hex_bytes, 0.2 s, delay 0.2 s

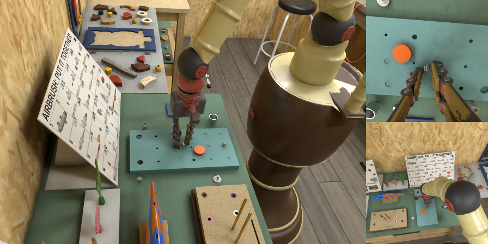R 64 673 638, 0 100 0, -97 0 -25, 20. Base. Camera 713, 7 68 73, 100 -10 0

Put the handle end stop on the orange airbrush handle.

7FF8058047FD7F47FDF2A800800800
